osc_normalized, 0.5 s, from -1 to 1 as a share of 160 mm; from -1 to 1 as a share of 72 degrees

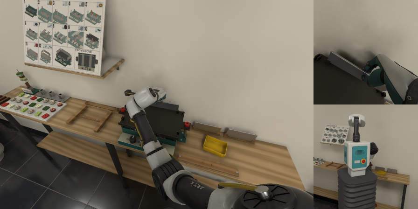R 605 -327 162, 18 -25 -95, 64 -70 31, 0, tips 14 39 124, 23 52 125, 6 53 125, -10 43 56, -22 42 51. Base. Head -28 40. Camera 75 -43 662, 67 -36 -65, -47 -88 1

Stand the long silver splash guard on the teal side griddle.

[-0.007, -0.012, -0.029, 0.012, -0.014, -0.001, 1.00, -0.003, -0.008, 0.005, -0.002, -0.007, -0.002, 0.000, 0.000, 0.000, 0.000, 0.000, 0.000, 0.000, 0.000, 0.000, 0.000, 0.000, 0.000, 0.000, 0.000]
